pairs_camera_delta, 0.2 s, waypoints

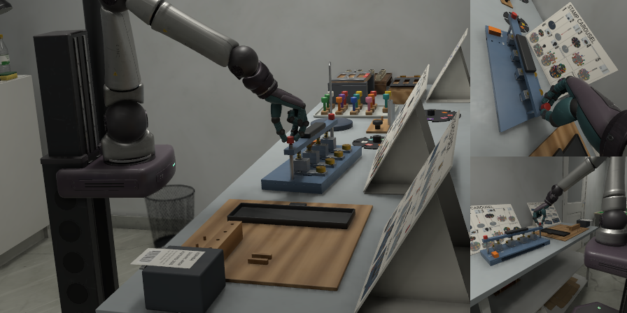R 141 -52 1845, 10 97 22, 93 -17 32, 11, tips 15 31 124, 24 55 125, 6 59 125, -10 43 56, -22 42 51. Base. Camera 568, -6 -97 -25

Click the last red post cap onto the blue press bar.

position x=+0 y=+3 z=+1 rotation rx=+0.0 ry=-0.1 rz=+0.0 grip=-11 thumb thumb_x=-1 thumb_y=+10 thumb_z=-3 index index_x=-1 index_y=-5 index_z=-2 middle middle_x=+0 middle_y=-6 middle_z=-3 ring ring_x=+0 ring_y=-1 ring_z=+0 little little_x=+0 little_y=+0 little_z=+0 | base forward=+0 left=+0 turn_left=+0.0
